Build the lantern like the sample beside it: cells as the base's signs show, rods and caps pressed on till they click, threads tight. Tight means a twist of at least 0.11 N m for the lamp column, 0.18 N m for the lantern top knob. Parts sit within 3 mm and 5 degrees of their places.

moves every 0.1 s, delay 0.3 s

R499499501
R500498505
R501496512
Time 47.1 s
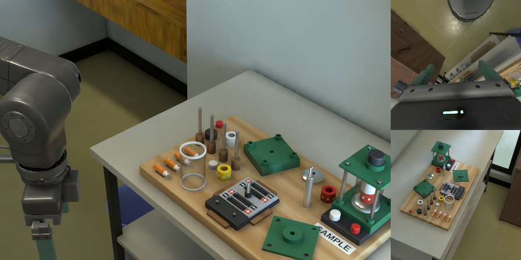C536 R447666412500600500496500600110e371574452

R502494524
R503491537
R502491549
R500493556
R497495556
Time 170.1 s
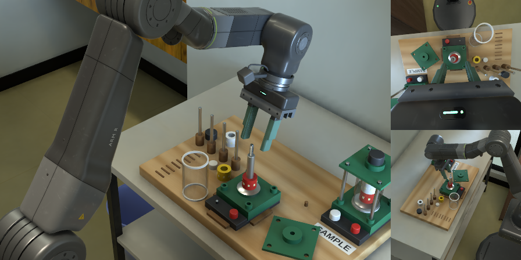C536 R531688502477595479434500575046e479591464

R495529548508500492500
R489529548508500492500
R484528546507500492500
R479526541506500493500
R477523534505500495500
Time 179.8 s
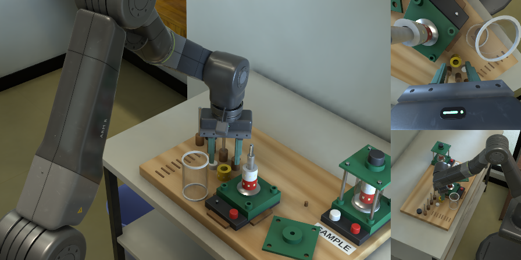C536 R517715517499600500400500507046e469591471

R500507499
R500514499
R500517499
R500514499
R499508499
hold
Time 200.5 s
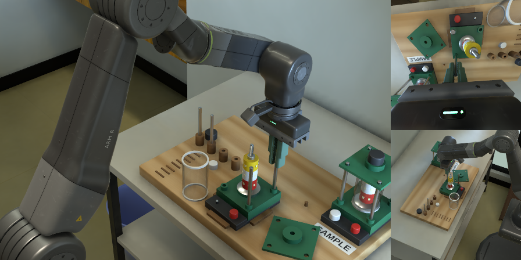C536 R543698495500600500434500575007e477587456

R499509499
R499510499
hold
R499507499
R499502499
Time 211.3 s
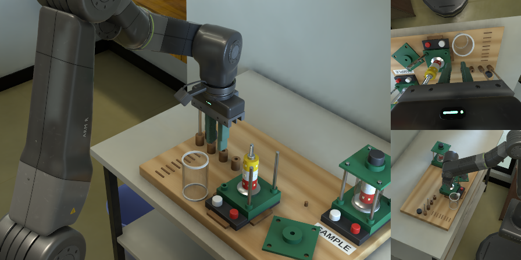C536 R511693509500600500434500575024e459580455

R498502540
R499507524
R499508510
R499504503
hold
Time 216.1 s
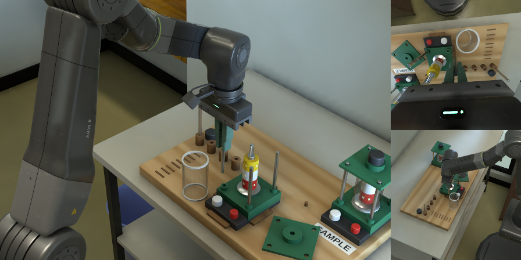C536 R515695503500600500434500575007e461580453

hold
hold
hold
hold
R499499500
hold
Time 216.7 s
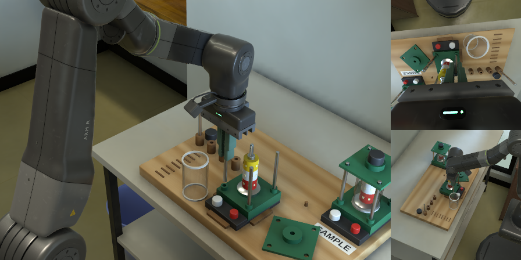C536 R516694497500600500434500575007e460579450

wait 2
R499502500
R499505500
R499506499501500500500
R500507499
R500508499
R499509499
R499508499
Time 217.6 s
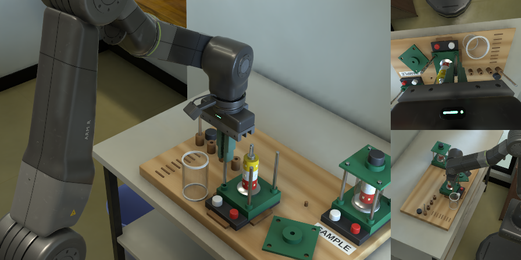C536 R516696498500600500434500575007e461579451

R500507500
R500508500
R500511499500500500500
hold
hold
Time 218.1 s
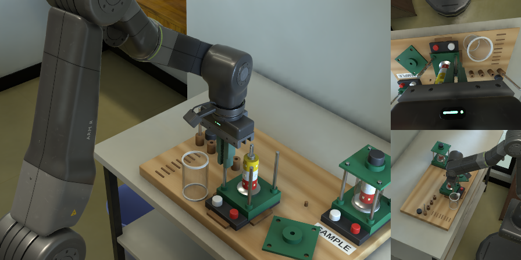C536 R516700497500600500434500575007e462580453

R499503499
R499499499
R499498499
hold
hold
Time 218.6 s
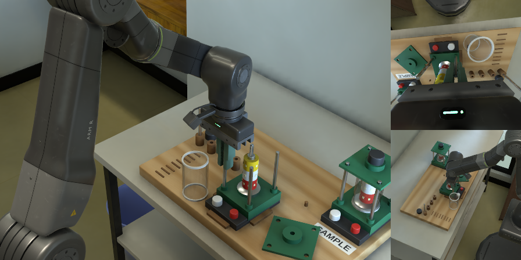C536 R516701498501600501434500575007e463580453

R499498499500500500513
hold
hold
hold
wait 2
R500495499
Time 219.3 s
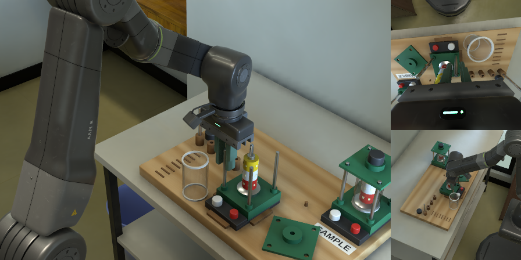C536 R516701497501600501434500575020e462580453

R500487499
R499477499500500500504
R499468500
R498467504
R496474511
R494485522
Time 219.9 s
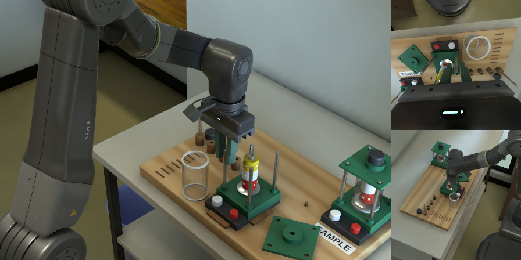C536 R516695497500600500434500575020e460579450

R492495533
R489504543
R486510549
R486513553
R486515553
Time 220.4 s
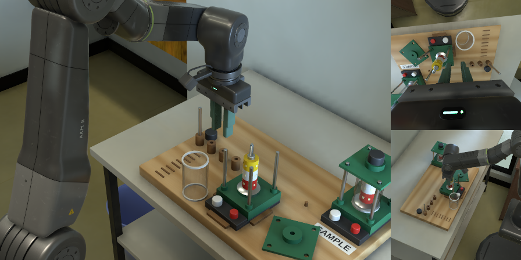C536 R514684507501600500434500575024e457578450

R486516551
R487514547
R490511537
R493508525
R496504514
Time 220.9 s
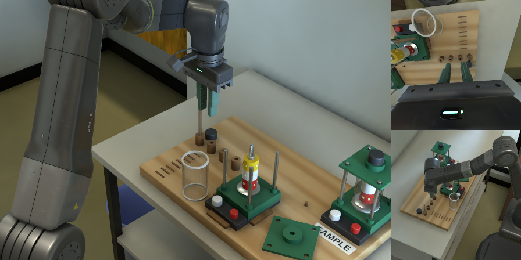C536 R506691535500600500434501575024e459587470

R498500505
R499499500500500501500
hold
hold
R501506498
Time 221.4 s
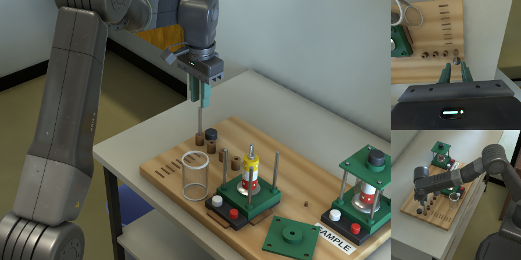C536 R503695549500600500434500575024e459593479

R501513498
R500521498
R500525498
R500522499
R500515499
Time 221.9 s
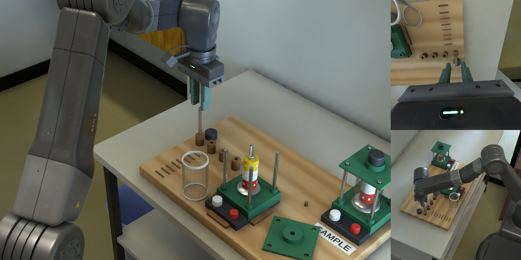C536 R503698548500600500434500575024e460594480

R499507498
hold
hold
R500499499500500500476
hold
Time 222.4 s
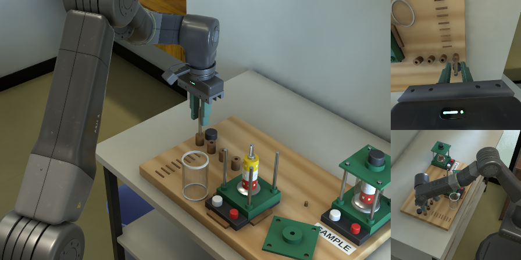C536 R503708548500600500434500575024e461597484

hold
hold
hold
hold
hold
hold
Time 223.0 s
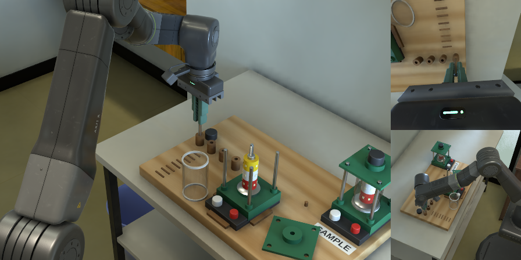C536 R503708548500600500434500575007e461597484

R500490499
R500481499
R500472498
R501468497
R507474489
R515484478
R524493466
R530497457
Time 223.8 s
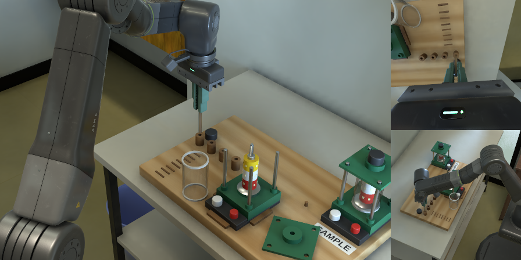C536 R503698548500600500434500575007e460594480

R533500452
R534500451
R532501454
R528501458
R521500468
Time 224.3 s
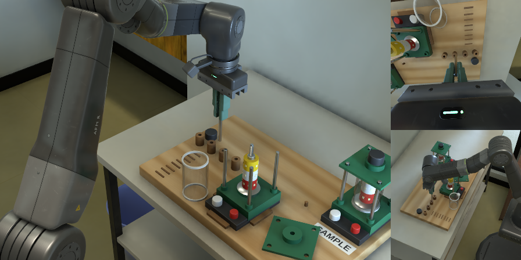C536 R516694529499600500434500575007e465588469

R514499480
R506500490
hold
hold
hold
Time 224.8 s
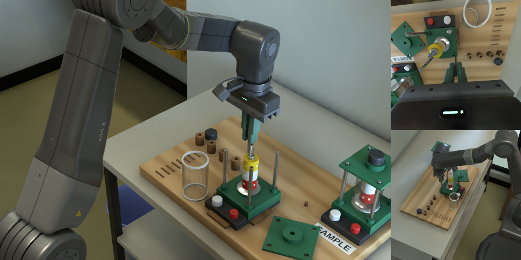C536 R530694510499600500434500575007e470586461

R499501500
R499504500501500499500
R499506499
R499507499
R499508499
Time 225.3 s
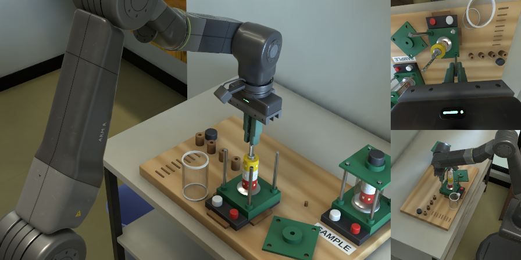C536 R530695510500600500434500575007e470586460

R499509499
R499508499
R499506500
R499508500
R500510500
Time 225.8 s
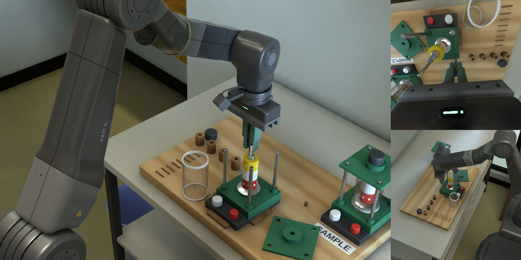C536 R530699510500600500434500575007e471587462

R499510499
R499509499
R499504499
R499500499
R499499499
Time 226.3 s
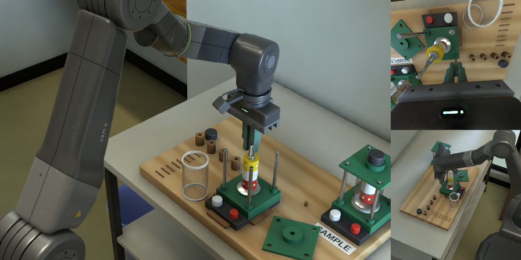C536 R530700510501600501434500575007e472587462

hold
hold
R499499499500500501513
hold
hold
hold
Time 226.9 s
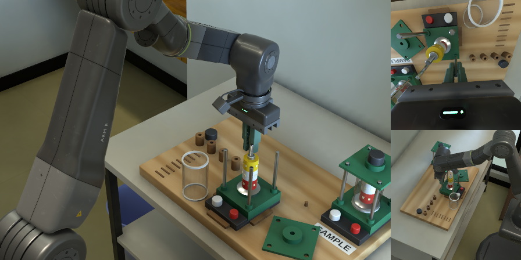C536 R530701510501600501434500575007e471587462

hold
hold
R500495499
R500488499
R499477499500500500540
R499466499500500500540
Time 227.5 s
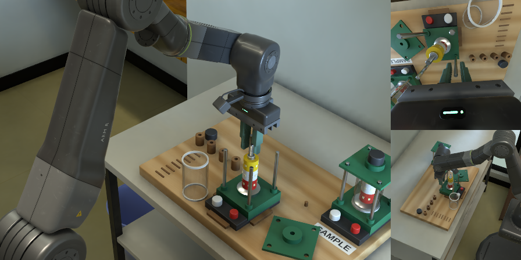C536 R530700510500600501434500575020e472587462

R496462499500500500540
R490467497500500500540
R480478495500500500540
R469489493500500500531
R461497491
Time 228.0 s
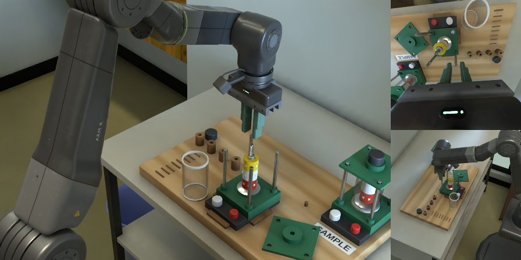C536 R530687510500600501434499575023e467583457

R455502489
R458508490
R466514492
R476521494
R484529496
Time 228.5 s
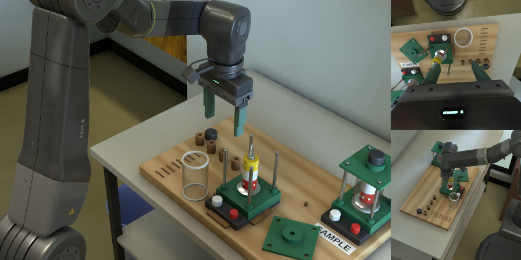C536 R512682506500600501434500575076e456577448

R491530498
R496524499
R498515499
R499506499500500500500
hold
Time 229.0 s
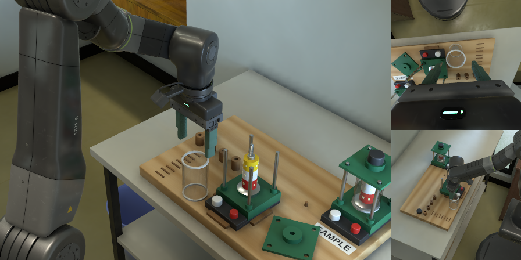C536 R500694504500600501434500575076e453577449

R500499499
hold
R500502499
R501506498
R501511498
R501516499
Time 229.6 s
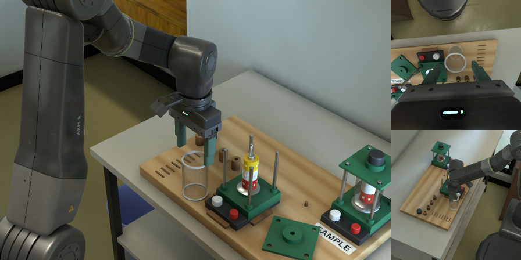C536 R500698503500600500434500575076e454578451

R500516500
R500512500
R500507499
hold
hold
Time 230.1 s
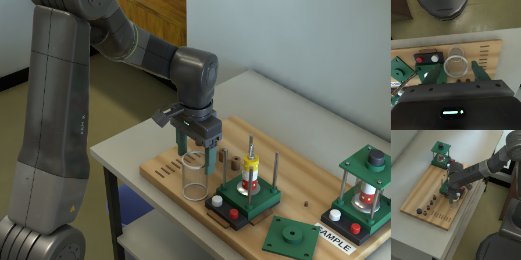C536 R500705503500600500434500575076e456580456

R499499499500500500496
hold
hold
hold
R500500499500500500496
hold
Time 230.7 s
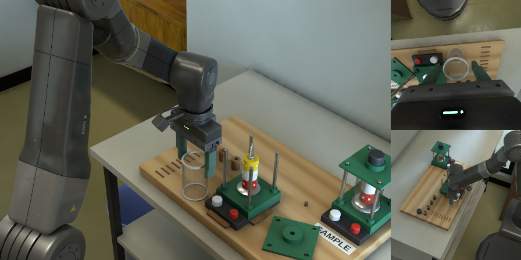C536 R500707503500600500434500575075e457580457

R500499499500500500496
hold
R500499499500500500496
hold
R499500499500500500496
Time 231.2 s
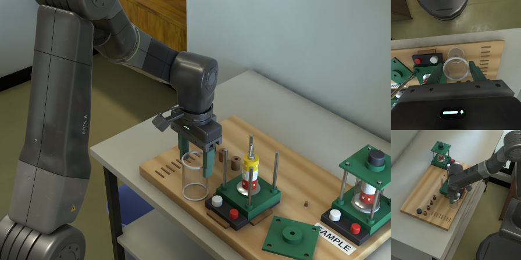C536 R500707503500600500434500575064e457580457

hold
R499500500500500500496
hold
hold
R500500499
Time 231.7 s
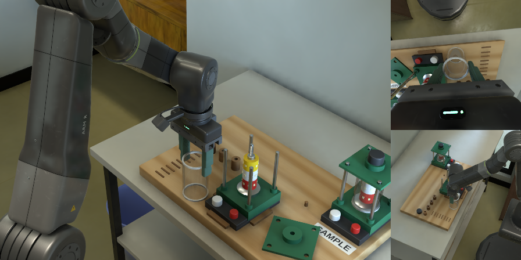C536 R500707503500600500434500575058e457580457

hold
hold
R500490499
R500479499
R500463499
R501451499
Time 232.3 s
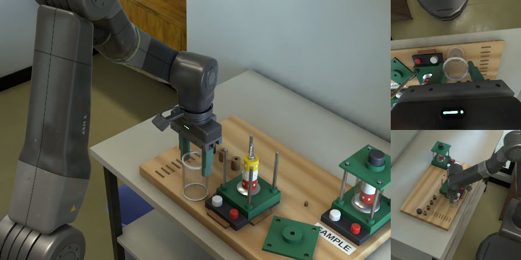C536 R500706503500600500434500575058e457580457

R504442498
R508441497
R513449496
R518460495
R524474494
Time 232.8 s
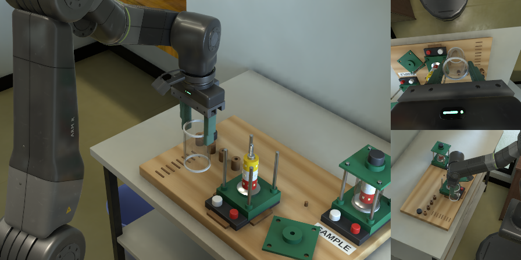C536 R502682503500600500434500575058e451575445

R531485492
R539491490
R544493489
R537495491
R525496493
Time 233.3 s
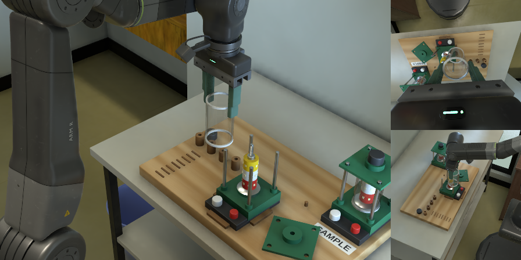C536 R515666500500600500434500575058e451574440

R512497496
hold
hold
hold
R498502500
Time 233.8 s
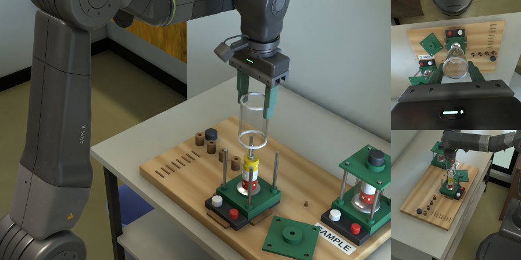C536 R530664496500600500434500575058e459576443

R498504500
R499506499
R499507499
R499508499
R499509499
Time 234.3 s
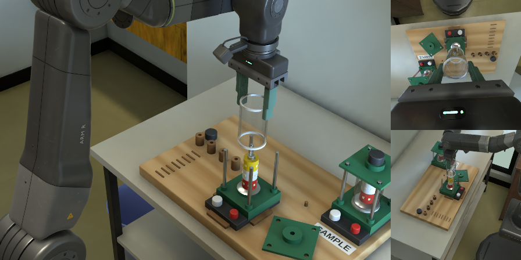C536 R529665496500600500434500575058e459576443

R499516499
R499523499
R499526500
R500525500501500499500
R500525499
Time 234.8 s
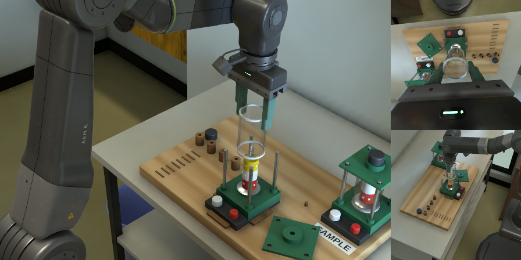C536 R529672496500600500434500575058e460577445

R499525499
R499525499
R499526499
R499525499
R499524499
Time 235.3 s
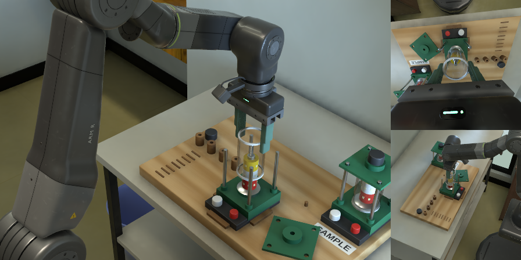C536 R529687496500600500434500575058e464579449

R500516500
R499507499
R499501499
hold
hold
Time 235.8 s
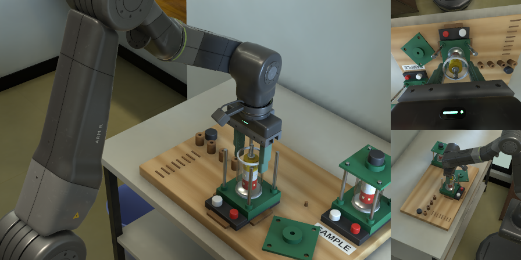C536 R529698496501600501434500575058e469583454

R499499499
hold
hold
hold
R500499499500500500512
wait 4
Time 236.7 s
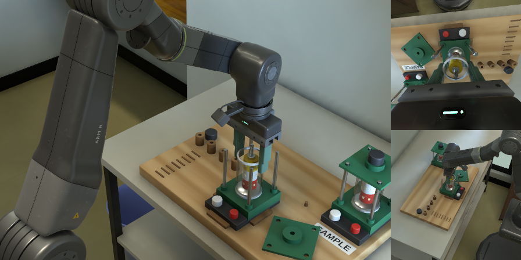C536 R529698496501600500434500575058e469583454

hold
R499497499
R498491499
R499481499500500500486
R500471498500498500500
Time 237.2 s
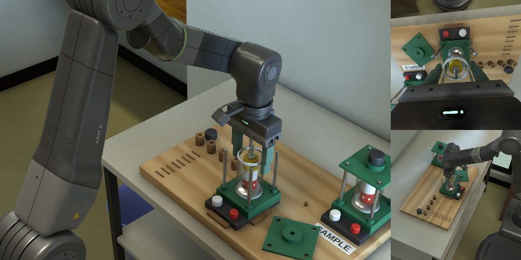C536 R529698496500600500434500575070e469583454

R503467495500497500500
R506471489500496500500
R511481483500494500500
R516493477500493500500
R520503472500491500500
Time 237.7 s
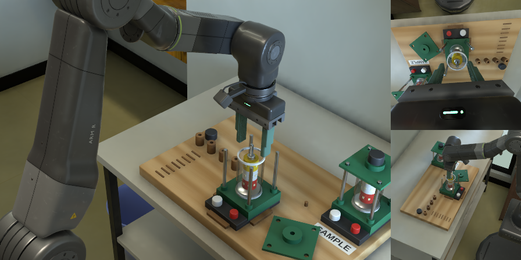C536 R530685495501600501432500573056e465580449

R523513467500489500500
R523521466499488500500
R521527469499487500500
R517530475500488500500
R513535479500489500500
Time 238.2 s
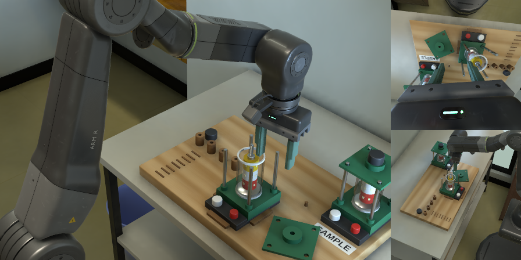C536 R541686480500600501420500560056e468579444

R510538484500489499500
R507539489500490499500
R504536493499493500500
R501527497499495500500
R499517499500497499500
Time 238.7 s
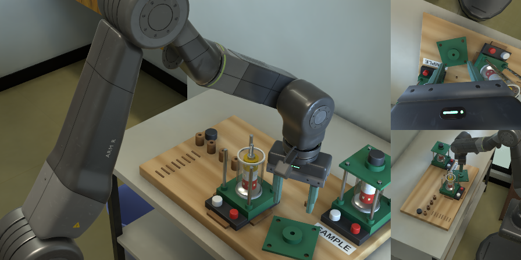C536 R549705469500600501409500541056e481585446

R499507499
hold
hold
R498506500
R498514501
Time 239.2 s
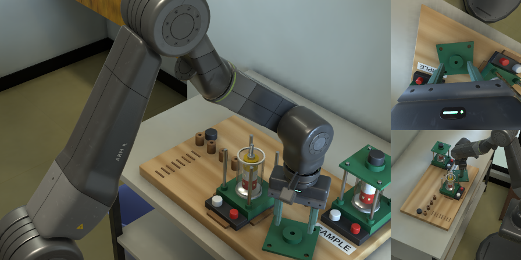C536 R550716467500600500406500535056e489590449

R499517501
R499515500
R499508499
hold
hold
R499499500500500500474
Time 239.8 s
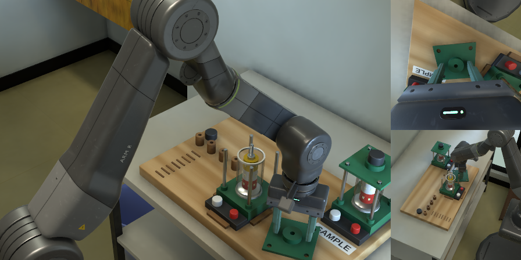C536 R549723468500600500406500535056e492593452

hold
hold
hold
hold
hold
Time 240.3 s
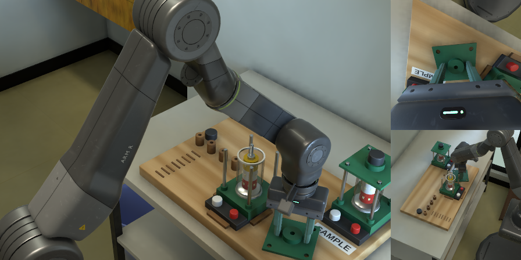C536 R549723468500600500406500535040e492593452

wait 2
R499491499
R499480500500501500500
R499467500500504500500
R499456501500507500500
R497449503500509500500
R495447506500511500500
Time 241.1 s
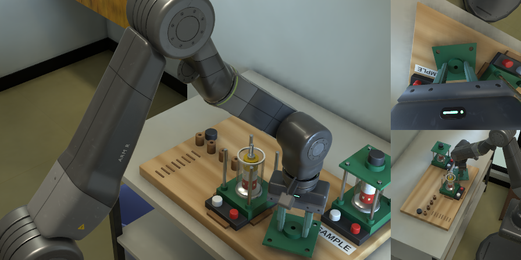C536 R549718468500600500407500536039e490591451

R492451509500512500500
R490457512500512500500
R487468517500511500500
R483477522500510500500
R477483530500510501500
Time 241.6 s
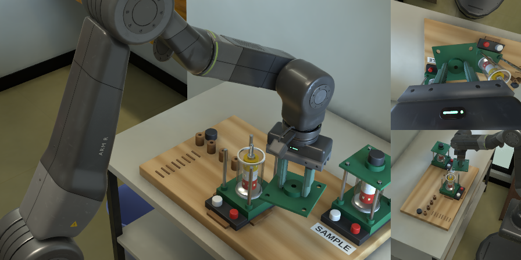C536 R547691471500600500416500554039e476582443

R472485537501511500500
R472487539501511500500
R474490534500509500500
R482498524500506500500
R489505513501503500500
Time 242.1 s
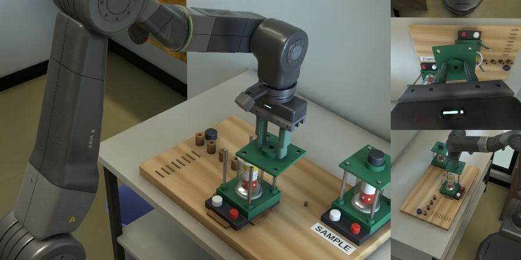C536 R536680487500600500429500570039e466579444

R495505505
hold
hold
hold
R500502499
